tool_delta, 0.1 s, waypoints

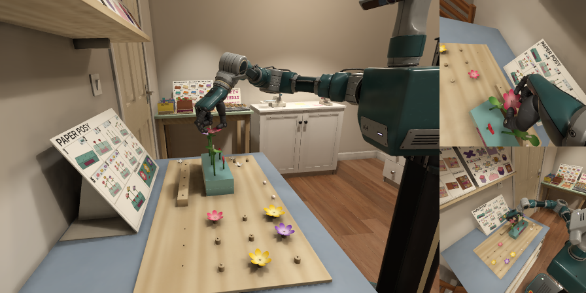R -30 195 710, 1 100 0, -79 0 -61, 20, tips 17 22 106, 17 71 108, 7 44 71, -10 41 62, -21 40 57. Base. Camera 404, -1 32 95, 100 3 0

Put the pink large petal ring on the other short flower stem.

R500500525500500500498t500501500i500498499m500500501r500499500l500499501 B500500500
